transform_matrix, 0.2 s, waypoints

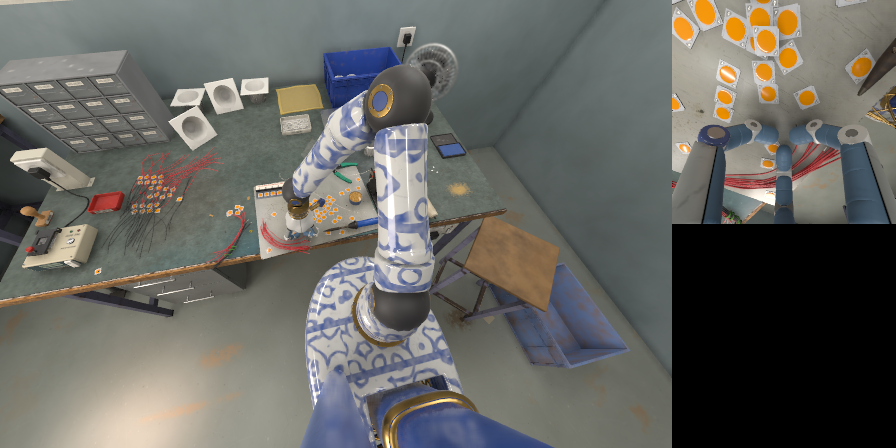R 384 179 767, 4 8 -100, -100 1 -4, 14, tips 0 -15 133, 13 7 133, -13 8 133. Base. Camera 4 137 1480, 48 -11 -87, -22 -98 0
matrix: -0.011 -0.999 0.043 0.384 -0.997 0.014 0.078 0.179 -0.078 -0.042 -0.996 0.767; gripper: 0.014; thumb: 0.000 -0.015 0.133; index: 0.013 0.007 0.133; middle: -0.013 0.008 0.133
base: 0.000 0.000 0.000

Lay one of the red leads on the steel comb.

matrix: -0.067 -0.997 0.046 0.382 -0.995 0.070 0.071 0.179 -0.074 -0.041 -0.996 0.773; gripper: 0.013; thumb: 0.000 -0.017 0.133; index: 0.013 0.008 0.133; middle: -0.012 0.008 0.133
